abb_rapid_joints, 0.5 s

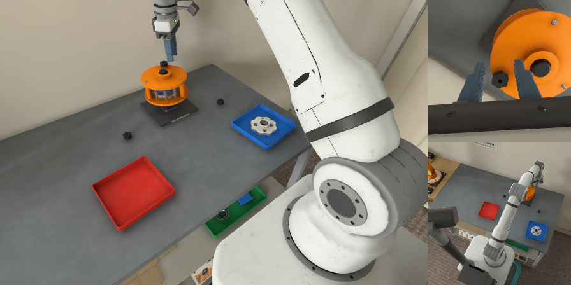R joints 6 48 64 0 68 129, 735 -68 182, -1 0 -100, -71 70 1, 36. Torso joints 481. Base. Camera 44 282 541, 55 -43 -72, -61 -80 0
MoveAbsJ [5.8,48.1,64.1,-0.1,68.3,128.8], vmax, fine, tool0;
g_MoveTo 36.3;
Set_torso [481.4];
Set_base [0.0,0.0,0.0];

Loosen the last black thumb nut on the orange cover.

MoveAbsJ [3.7,52.4,56.3,0.2,71.4,146.7], vmax, fine, tool0;
Set_base [0.1,0.0,0.0];
